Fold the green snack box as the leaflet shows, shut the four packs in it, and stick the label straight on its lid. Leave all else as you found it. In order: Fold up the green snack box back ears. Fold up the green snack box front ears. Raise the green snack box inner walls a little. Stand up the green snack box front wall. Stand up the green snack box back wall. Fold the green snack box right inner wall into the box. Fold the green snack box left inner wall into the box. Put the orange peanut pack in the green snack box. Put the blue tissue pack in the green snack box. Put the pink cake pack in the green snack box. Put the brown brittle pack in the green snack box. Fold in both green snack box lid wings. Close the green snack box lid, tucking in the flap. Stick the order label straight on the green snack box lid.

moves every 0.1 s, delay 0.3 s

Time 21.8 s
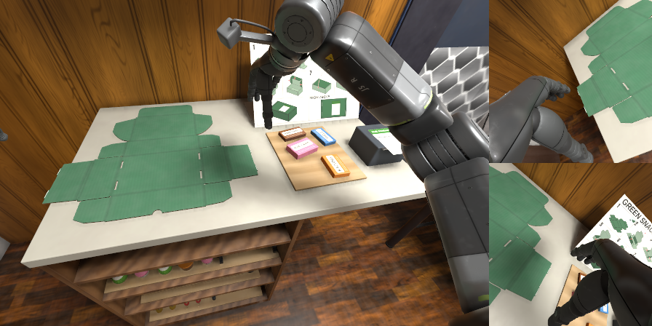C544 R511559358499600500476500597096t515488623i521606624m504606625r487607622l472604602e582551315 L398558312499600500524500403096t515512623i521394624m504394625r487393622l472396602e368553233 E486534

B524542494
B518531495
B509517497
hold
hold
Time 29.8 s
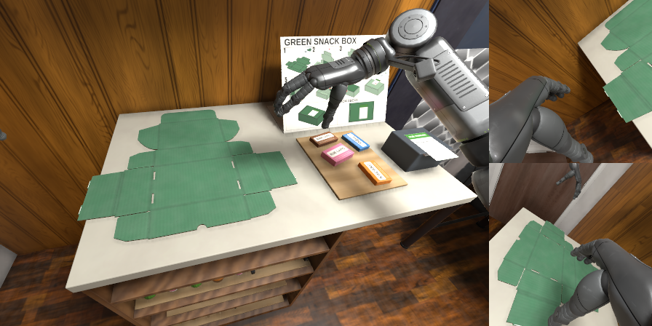C544 R535561353469595497405469491096t515488623i521606624m504606625r487607622l472604602e608556300 L398558312500600500524500403096t515512623i521394624m504394625r487393622l472396602e368553233 E486534

hold
Li499500500m500508500r500503501
Li497500500m500530494r500525500l501510505
Li495500500m501553474r501555484l504540505
Li495500500m502552453r502559458l507562484
Lm502531457r502539446l506553457
Lm501510474l503526456
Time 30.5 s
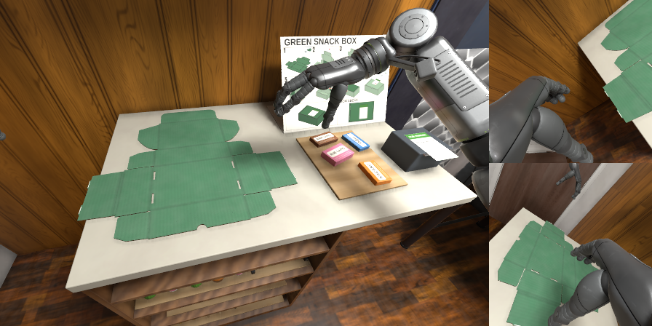C544 R535561353469595497405469491096t515488623i521606624m504606625r487607622l472604602e608556300 L398558312500600500524500403096t515512623i520394624m504405625r488400623l472397603e368553233 E486534

Ll500503472
Lr500500495l500499492
Ll501500498
Ll501500498
Rm500498500
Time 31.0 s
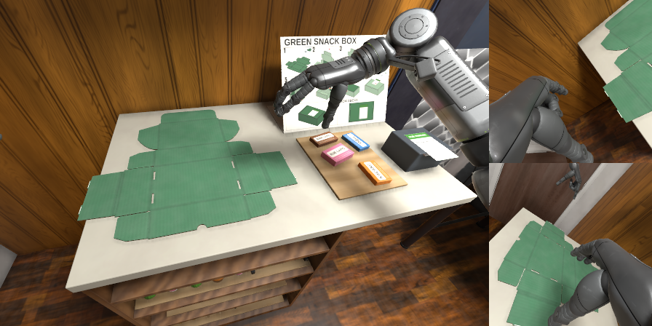C544 R535561352469595497405469491096t515488623i521606624m504606625r487607622l472604602e608556300 L398558312500600500524500403072t515512623i515395624m506456575r490460567l478461562e368553233 E486534

Ri498500500m500481499r500489501l500498501
Ri496500500m500456485r500458494l502476507
Ri495500500m502444462r502436467l506446496
Rm502458456r503448447l507438468
Ri498500500m502481468r502477454l504461454
Rr501497475l502488462
Rm500499494r500500493
